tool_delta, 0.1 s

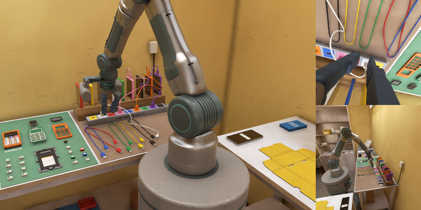R -217 551 1219, -14 97 21, -88 -2 -47, 24. Base. Camera 622, 1 39 92, 100 -3 0

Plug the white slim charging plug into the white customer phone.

R518480492505512495500 B500500500
